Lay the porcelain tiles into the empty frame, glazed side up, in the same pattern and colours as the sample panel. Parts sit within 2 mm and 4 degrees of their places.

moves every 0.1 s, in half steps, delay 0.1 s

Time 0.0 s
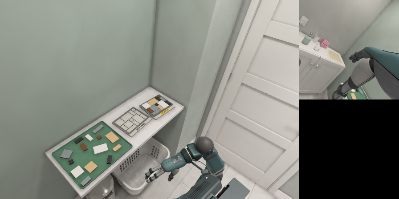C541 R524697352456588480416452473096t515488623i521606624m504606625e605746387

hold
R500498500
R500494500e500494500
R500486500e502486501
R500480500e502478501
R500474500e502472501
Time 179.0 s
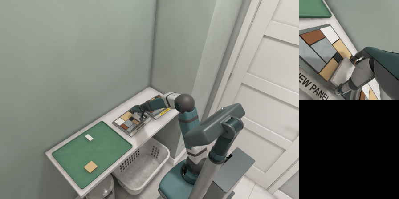C541 R497765509512597520422497563058t515498625i515596626m507544565e554657429

hold
R502498501500500500500
R500502500
R501506498
R500508497
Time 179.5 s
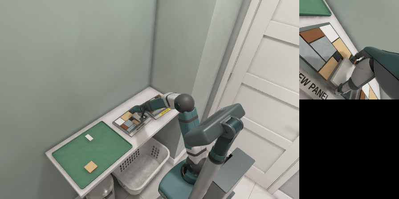C541 R497766510512597520422497563058t515498625i515596626m507544565e554657429

R500508500
hold
R500502500
hold
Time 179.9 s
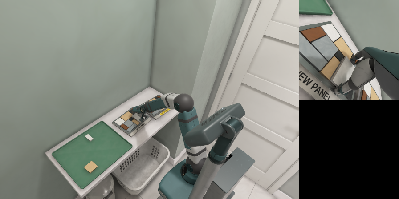C541 R497767509512597520422497563058t515498625i515596626m507544565e553657430

hold
hold
Rt500503500i500498500
Rt501500500i500499500
R500492500t500498500i500502500
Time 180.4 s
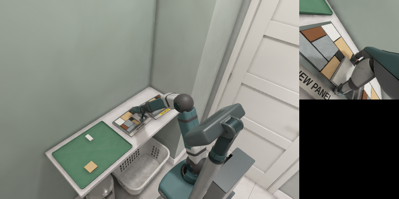C541 R497768509512597520422497563058t515498625i515596626m507544565e553657430

R500478500
R500476500
Rt500499500i500501500m500499504
R500498500t500499500m500500506
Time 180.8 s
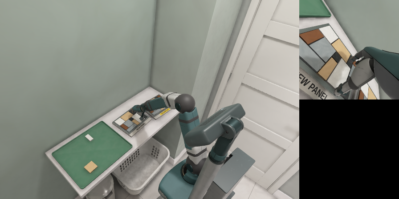C541 R497764509512597520422496563061t516496625i515598626m507544565e554656428

Rt500498500i500501500m500500506
Rm500500505
R504490498499502502500
R509472495499506504500m500500502
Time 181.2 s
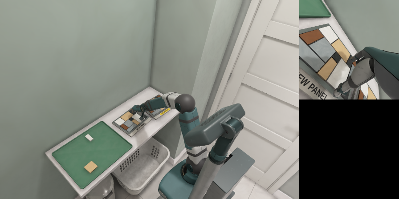C541 R497764509512597520423497563063t515493625i515600626m507544572e554656428

R520460488497514510500
R531458482496520515500
R538466477494524516500m500500501
R539474475495526519500
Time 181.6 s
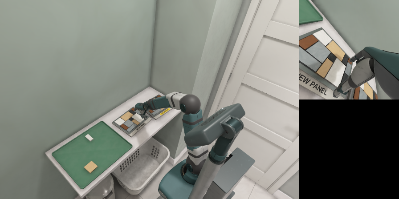C541 R502756506506598517431492572063t515493625i515600626m507544574e559653422

R540482476495526519500
R540484476496526520500
R540486476496524520500
R540488476498524522500
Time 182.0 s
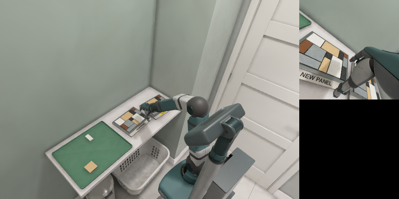C541 R510752501494599513447486583063t515493625i515600626m507544574e566648414

R539488478499524520500
R536486478499522520500
R527488483498516514500
R515494492499508507500
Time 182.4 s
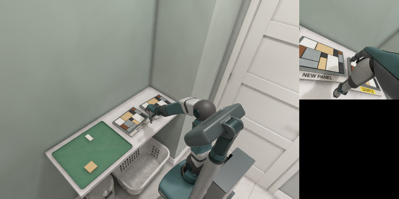C541 R517749496482597515464480591063t515493625i515600626m507544574e571646407

hold
hold
hold
hold
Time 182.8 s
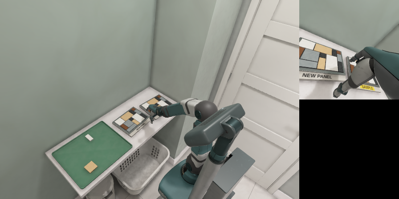C541 R518749495480597515466479592063t515493625i515600626m507544574e572646405

hold
hold
hold
hold
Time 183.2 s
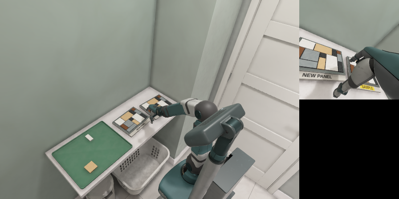C541 R518749495480597515466479592063t515493625i515600626m507544574e572646405

hold
hold
hold
hold
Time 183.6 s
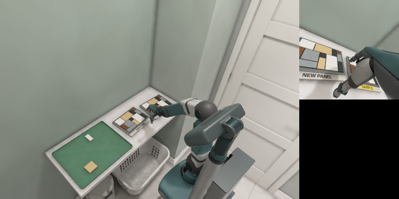C541 R518749495480597515466479592063t515493625i515600626m507544574e572646405

done
